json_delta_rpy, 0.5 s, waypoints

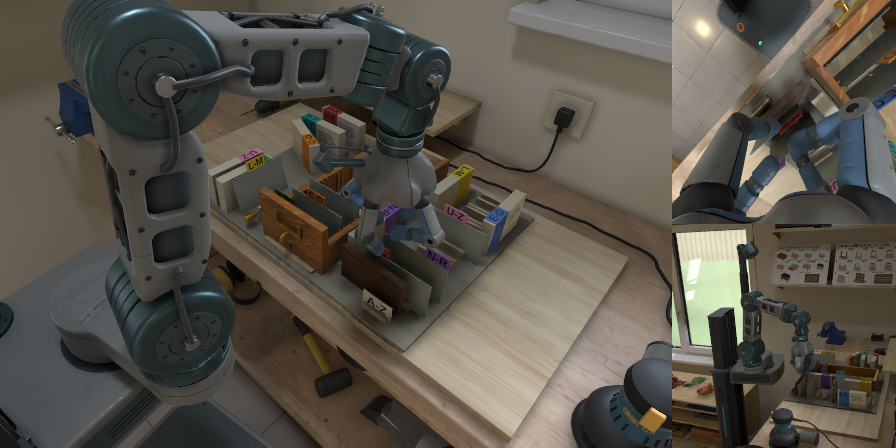R 359 -278 143, 0 1 -100, 99 -16 0, 22, tips 0 -20 157, 21 0 124, 0 21 158, -21 0 124. Base. Camera -105 -494 604, 63 42 -65, 57 -82 2

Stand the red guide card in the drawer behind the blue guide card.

{"arm": {"position": {"x": 0.1, "y": -0.2, "z": -20.6}, "rotation": {"roll": -0.2, "pitch": 0.4, "yaw": 0.9}, "thumb": {"thumb_x": 0.0, "thumb_y": 0.2, "thumb_z": -0.1}, "index": {"index_x": 0.0, "index_y": 0.0, "index_z": 0.7}, "middle": {"middle_x": 0.0, "middle_y": -0.3, "middle_z": -0.1}, "ring": {"ring_x": 0.0, "ring_y": 0.0, "ring_z": 0.7}}, "base": {"forward": 0.3, "left": 0.0, "turn_left": -0.1}}
